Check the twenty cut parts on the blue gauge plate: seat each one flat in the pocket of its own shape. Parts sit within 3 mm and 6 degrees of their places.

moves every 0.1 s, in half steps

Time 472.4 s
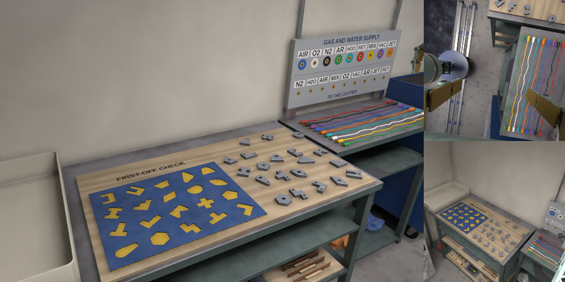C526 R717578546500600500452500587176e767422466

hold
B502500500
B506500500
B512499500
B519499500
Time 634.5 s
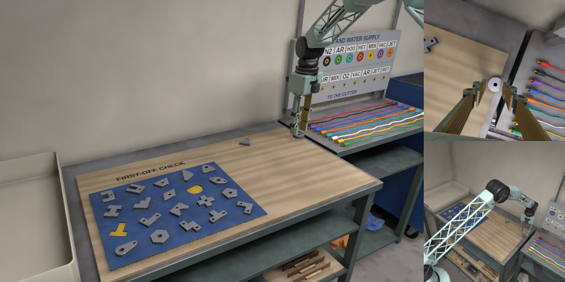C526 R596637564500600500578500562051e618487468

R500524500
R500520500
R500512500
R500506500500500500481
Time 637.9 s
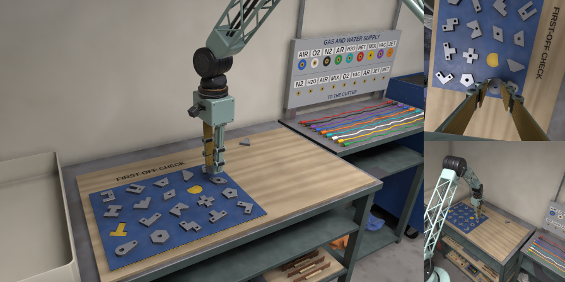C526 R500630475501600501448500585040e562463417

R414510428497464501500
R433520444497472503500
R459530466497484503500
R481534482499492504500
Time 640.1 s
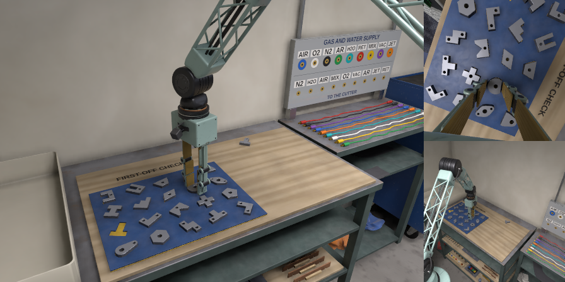C526 R488640464500600500433500574048e550470412

R500496500
R500492500
R500474500
R500450500
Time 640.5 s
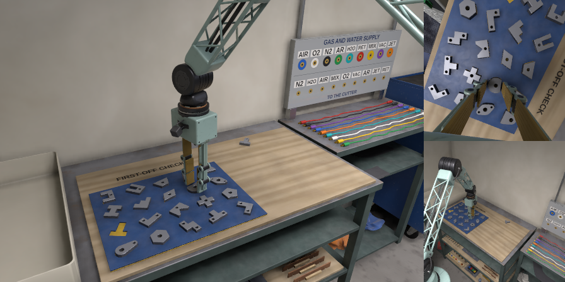C526 R488637464500600500433500574048e551469412

R491428490500500500540
R477416475500500500540
R458416452498500499540
R438414430498500499540
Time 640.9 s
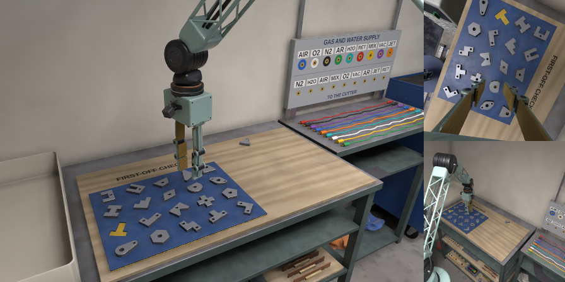C526 R482620457499600500433499574064e555460404

R429418421499500497540
R429426421499500497540
R446446438498500499540
R467470462497500501540
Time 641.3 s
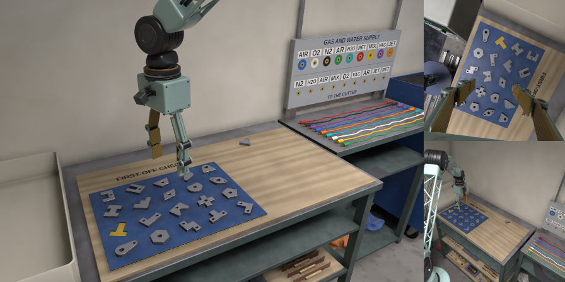C526 R470606442500600501433500574121e553455392

R485490484497500501540
R495498496497500501540
R500500500497500501533
hold
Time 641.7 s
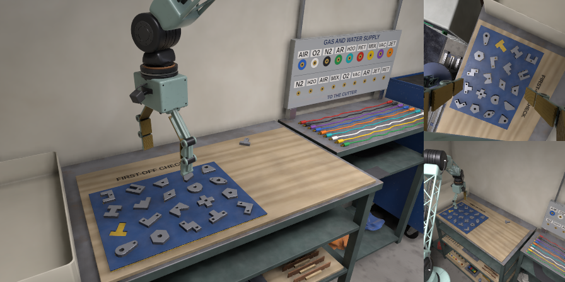C526 R469605441500600500433500574176e552454390

hold
hold
R503500503500500500460
R508500512500504500460
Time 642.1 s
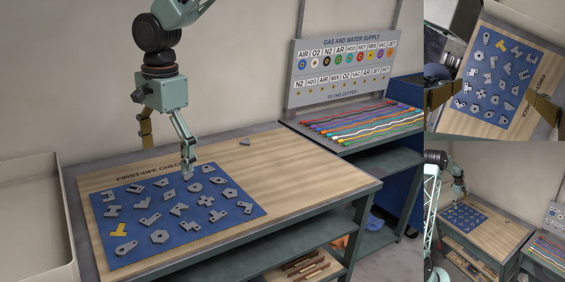C526 R469605441500600500433500575170e552454391

R522500532500510500460
R538500554500516500460
R556500580500522500460
R568500600500526500460
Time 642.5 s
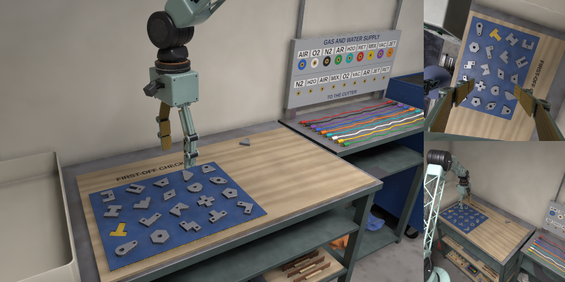C526 R478605454500600500443500583113e556454396

R575500609500530500460
R578500612500532500460
R578500612503532499471
R578502612503532499500
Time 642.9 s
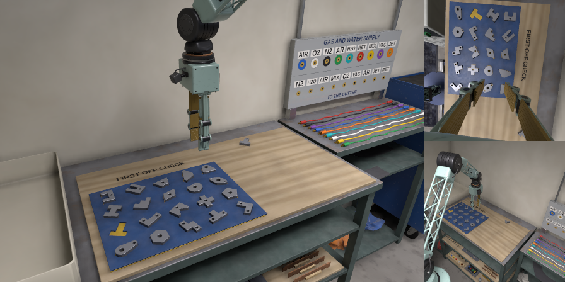C526 R493605478499600499463501593062e564456409

R576500611503530499500
R577500614503530499500
R578504612503532497500
R578510612503532497500
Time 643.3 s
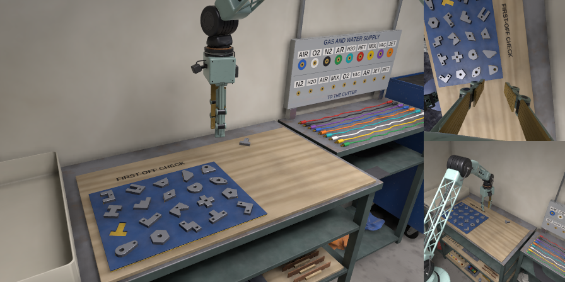C526 R508606501500600499485501599062e572460423

R578520612503532497500
R578534612503532499500
R576554611504530500500
R578564612504530500500
